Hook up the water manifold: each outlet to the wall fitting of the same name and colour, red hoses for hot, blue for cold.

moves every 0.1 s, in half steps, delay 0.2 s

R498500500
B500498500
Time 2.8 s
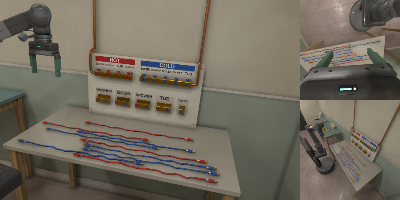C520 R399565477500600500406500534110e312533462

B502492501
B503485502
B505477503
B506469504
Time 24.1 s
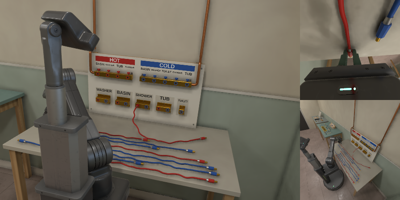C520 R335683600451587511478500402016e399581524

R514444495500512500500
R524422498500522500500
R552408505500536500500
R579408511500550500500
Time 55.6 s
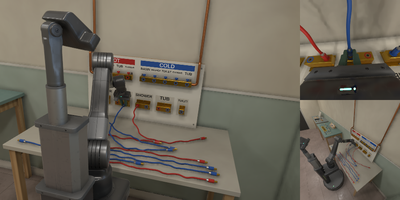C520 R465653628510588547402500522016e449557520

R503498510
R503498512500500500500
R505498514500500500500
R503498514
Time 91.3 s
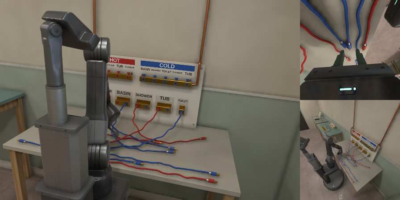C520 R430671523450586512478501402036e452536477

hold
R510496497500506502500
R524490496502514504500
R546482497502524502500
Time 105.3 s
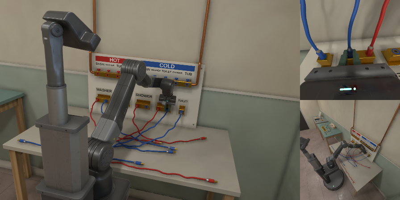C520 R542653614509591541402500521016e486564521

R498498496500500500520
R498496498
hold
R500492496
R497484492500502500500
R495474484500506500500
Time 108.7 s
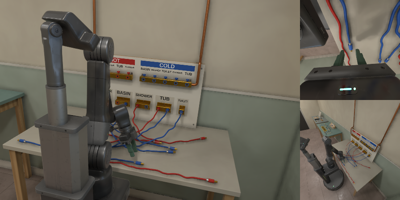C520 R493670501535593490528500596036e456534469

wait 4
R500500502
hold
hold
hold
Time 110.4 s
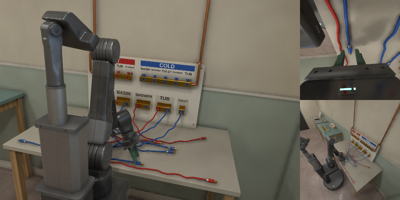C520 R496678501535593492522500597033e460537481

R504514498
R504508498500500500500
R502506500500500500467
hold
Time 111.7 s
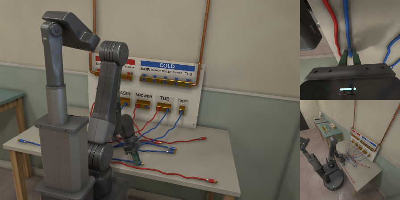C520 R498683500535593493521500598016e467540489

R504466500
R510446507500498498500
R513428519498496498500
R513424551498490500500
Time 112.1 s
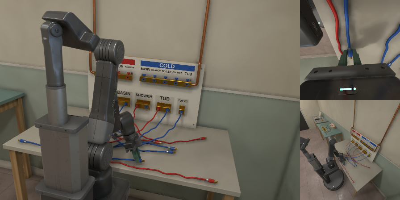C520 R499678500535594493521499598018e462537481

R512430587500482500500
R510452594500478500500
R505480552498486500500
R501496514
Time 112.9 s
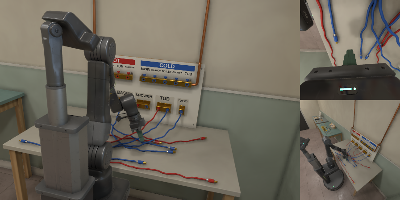C520 R503660518536593497507500600000e457534468

R481504477499504492500
R468506466499506488500
R459508456499506486500
R459512452499506484500
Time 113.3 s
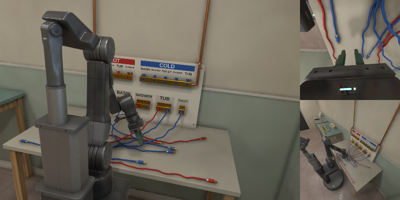C520 R500660515538592496508501600036e456534466

R471518460499506488500
R492528474499504492500
R509532487
R516534493
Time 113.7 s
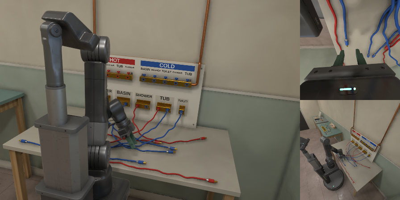C520 R492663506548587494513500599036e454533464

R514526495500500500500
R508518497
R504510500
hold
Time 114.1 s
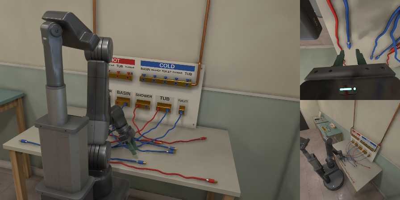C520 R495669504550586493514500599036e455535475

hold
R502500500
R504506498
R504512498500502500500
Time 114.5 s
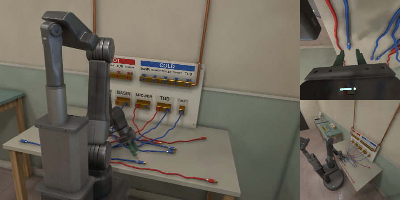C520 R496671504550586493514500599036e455536477

R508520496
R514528493500504500500
R512524493
hold
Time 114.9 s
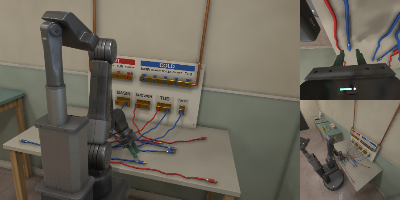C520 R497674503550586493515500599036e457537482

hold
hold
R500500500500500504500
R502502500503500508500
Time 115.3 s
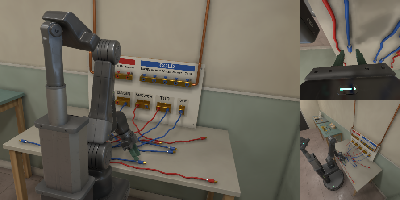C520 R498677503550586492516500599036e460538486

R502504498503500514500
R504506498503502516500
R508516497503502516500
R510524497503500514500
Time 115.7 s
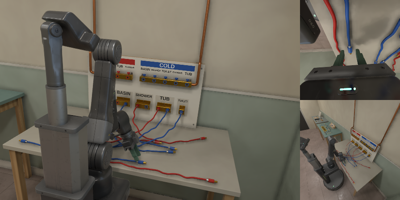C520 R498677503543590493516500599036e461538484

R510522497501500508500
R506516498
R504512498500500502500
R502508498500500502464
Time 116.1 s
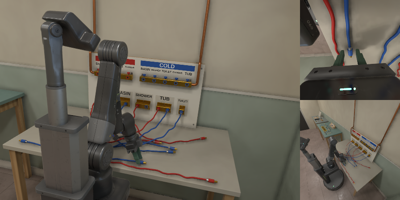C520 R501682502535593494517500599036e466539487

R502504500
R500504500
hold
hold
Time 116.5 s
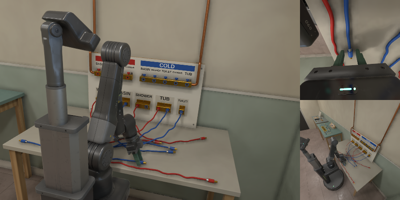C520 R501683502535594494517500599036e469540489

hold
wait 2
R500494500
R502488500
R504478498
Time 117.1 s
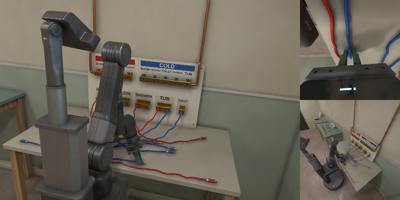C520 R501684502535594494517500599016e470541489

R506468500
R508452503
R507436516500498498500
R503428548500492498500
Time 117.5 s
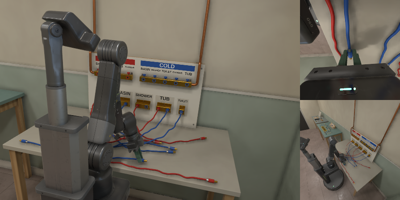C520 R502679502534594494517500599016e465538483

R497430582500486500500
R493444609500480500500
R492460623500472500500
R492470629500462500500
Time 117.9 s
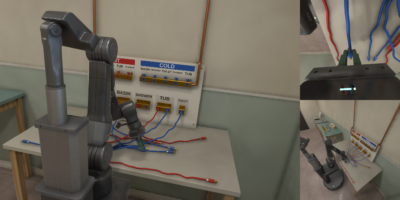C520 R503665512535594497511499599016e458534469

R492472629500454500500
R494472629500448500500
R496472629502444500500
R496472629502448500500
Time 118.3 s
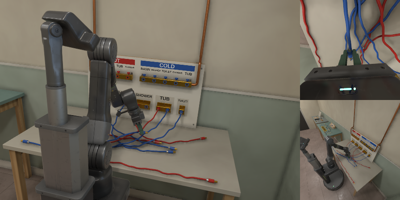C520 R501657540535594505484500599016e458536478

R496472629500454500500
R498474628500460500500
R500476626502462500500
R500482622502458500500
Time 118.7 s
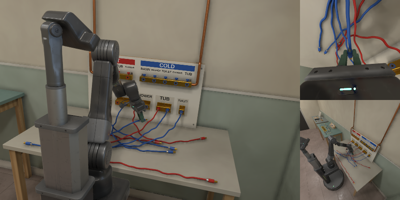C520 R500651568530594518448500585016e459539489

R501490614500452500500
R502506588502448500500
R500520560502444500500
R500522538502450500500
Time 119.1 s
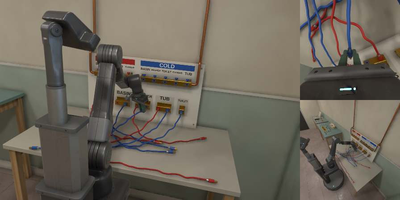C520 R500648595523594526424500565016e461546504

R504518532500460500500
R506512536500470500500
R507506540500480500500
R506500530500488500500
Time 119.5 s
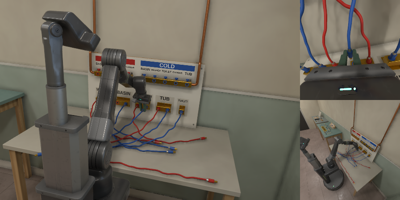C520 R500652606512593534406500533016e464551512

R505498520500494500500
R503498512500496500500
R502500506
R502498502
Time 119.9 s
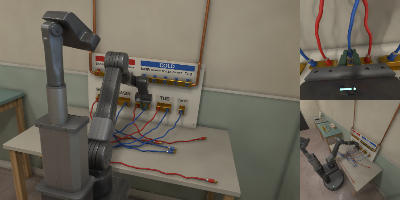C520 R502653613508594534403500523016e466555517

R500496500
hold
hold
hold
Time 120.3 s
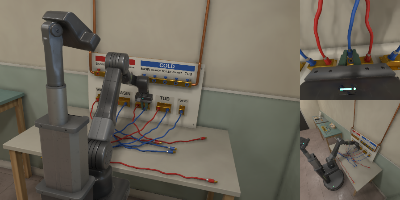C520 R502653615508594534402500522016e466556518

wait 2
R500498500
R502500504
R503500508498498500500
R503498508
R503498508498500500500
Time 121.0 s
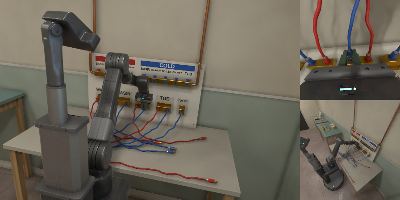C520 R502653615508594534402500522016e467556518

R503500508
R501498510
R501498510
R503498508
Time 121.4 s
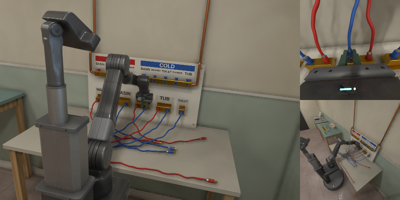C520 R503653618507594533402500522016e467558521

R503498508
R503498510
R503498510500500500500
R503498514
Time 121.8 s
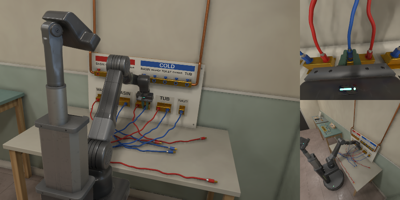C520 R503653620507594532402500522016e467559522

R503498516500500500500
R503496514
R503496518502500500500
R503496520
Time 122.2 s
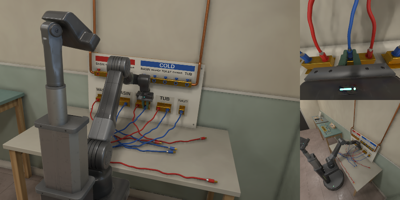C520 R504653621507595530402500522016e468561524

R506496524504500500500
R506496528
R506498528
R506496528
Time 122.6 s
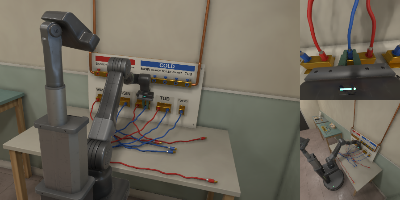C520 R504653622506596528402500522016e468563526

R506498532
R506498534
R508500534
R508502536
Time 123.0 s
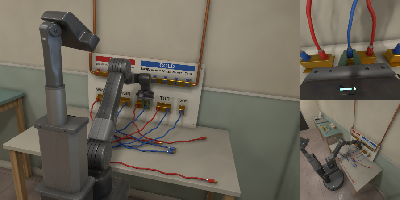C520 R504653624506596527402500522017e469564528

R508504536
R500504504500500500500
hold
hold
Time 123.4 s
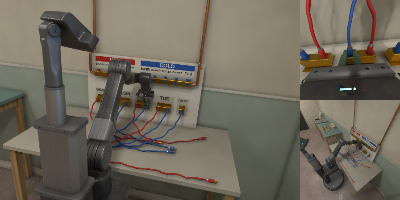C520 R504652624505596526402500522016e469566529

hold
hold
hold
R500500498502500500520
R497496492
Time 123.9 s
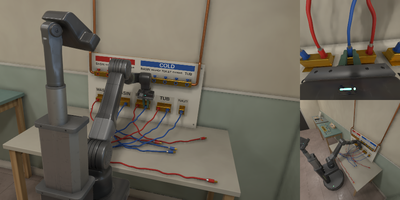C520 R504652624505596526402500522016e469565528

R497494490
R497492488
R497482486500496500500
R495474484500492500500
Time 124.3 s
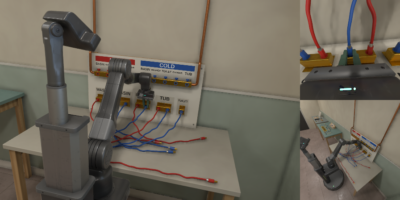C520 R504652624506596527402500522022e469564527

R490458469500486500500
R483448449500480500500
R465460422502472500500
R448484401504466500500
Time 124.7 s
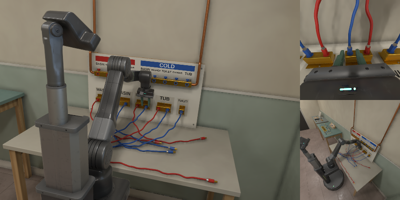C520 R503647620504596527401500516036e468560522

R437502392506462500500
R433514390506462502500
R433520390506464502500
R431520390506464502500
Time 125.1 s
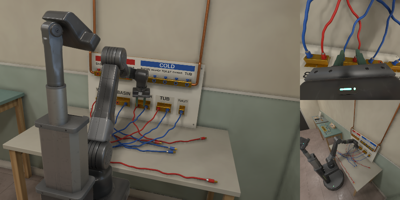C520 R493642600497595530400500491036e464546504

R429518390506462502500
R431520392504460504500
R431520392504460504500
R429522392504460504500
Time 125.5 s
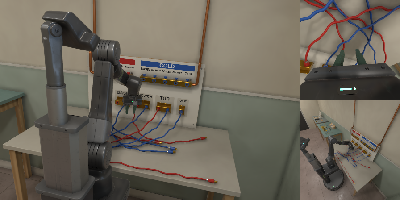C520 R478647577488593533407500464036e459538486

R427522390504458504500
R427522392504458506500
R425522393504458508500
R423524393504456506500
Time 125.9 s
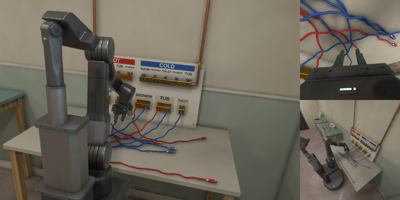C520 R463652553475592531422501437036e456534470

R421524395502454506500
R421524397503454508500
R426522404503456508500
R432522414501460508500
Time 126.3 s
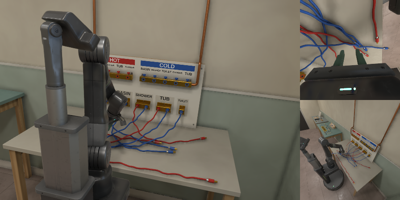C520 R446657529463589525446501416036e454533457

R446524435500470506500
R457528461500480504500
R465532480498488504500
R471534492498494502500
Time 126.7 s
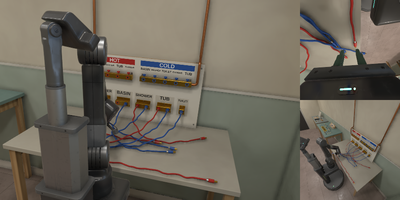C520 R432662511453587514472501404036e454533451

R480528497
R486522501500498500500
R492512503
R496504502
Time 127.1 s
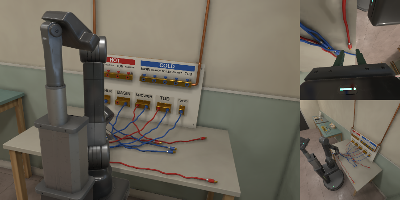C520 R425669508451586511478500403036e452533462

hold
hold
R496506502
R492514503
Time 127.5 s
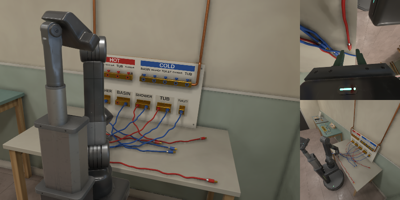C520 R424671508451586511478500402036e451534465

R484524507
R478534507
R476540508
R478538507
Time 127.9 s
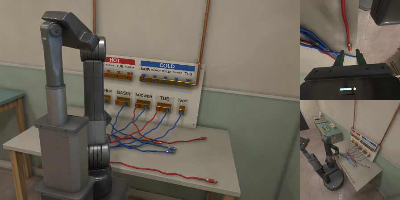C520 R421675509451586511478500402036e449535471

R482528505
R488516503500500500464
R496508500
R500504498
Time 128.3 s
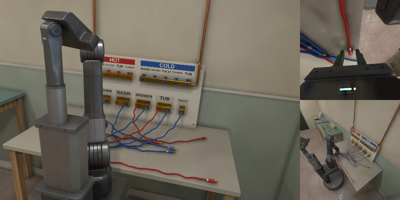C520 R417682511451587511478500402036e445538486

hold
hold
hold
hold
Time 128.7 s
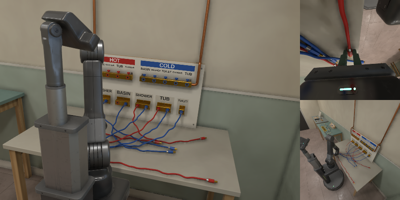C520 R417683511451587511478500402016e444539488

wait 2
R498490498
R496480496500500502500
R494462496
R494444506
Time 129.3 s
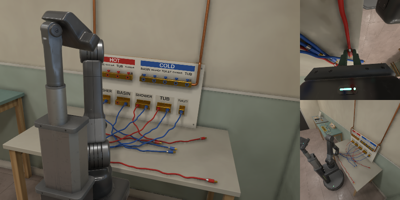C520 R416682511451586511478500402016e444539487

R500424530500504500500
R508416556500510500500
R524430587500518500500
R537452612500528500500
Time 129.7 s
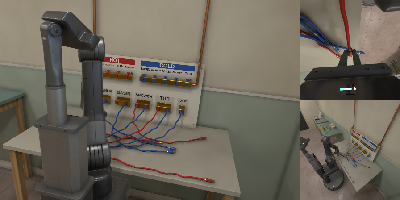C520 R416668515450586512477500403016e448534469

R542464626500538498500
R542470630502546498500
R542472630502554500500
R542474630502558500500
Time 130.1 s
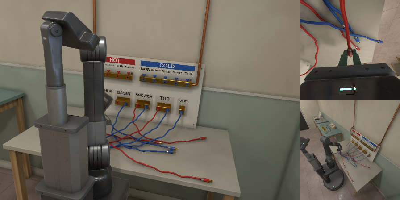C520 R423658539455587522455499411016e451534466

R540476630500556500500
R538476630500550500500
R538478630502542500500
R536480628502536500500
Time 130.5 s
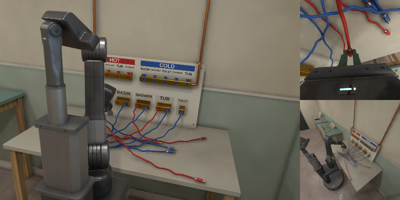C520 R433652567467587538423499436016e449535476

R536482628502532500500
R536484624502532500500
R533494612502540500500
R526506595500548500500
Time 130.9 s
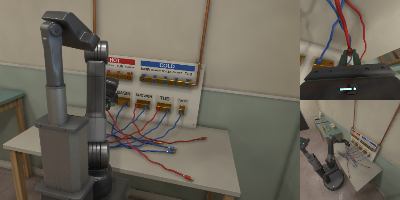C520 R441647595479586545409500458016e448540492

R516516569502552500500
R509522544502550500500
R504522530502544500500
R506520528500536500500
